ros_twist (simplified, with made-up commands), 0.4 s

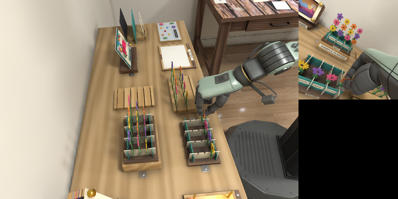R 471 248 91, 12 3 -99, 99 7 12, 0, tips 19 49 148, 23 64 150, 8 54 76, -13 52 68. Base. Camera 532 702 658, 18 -63 -75, -98 -21 -6

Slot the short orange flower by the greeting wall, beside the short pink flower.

twist: {linear: {x: 0.000, y: 0.000, z: -0.022}, angular: {x: 0.00, y: 0.00, z: 0.00}}
gripper: {position: 0.000}
thumb: {thumb_x: 0.000, thumb_y: 0.000, thumb_z: 0.000}
index: {index_x: 0.000, index_y: 0.000, index_z: 0.000}
middle: {middle_x: 0.000, middle_y: 0.000, middle_z: 0.000}
ring: {ring_x: 0.000, ring_y: 0.000, ring_z: 0.000}
cmd_vel: {linear: {x: 0.000, y: 0.000}, angular: {z: 0.000}}
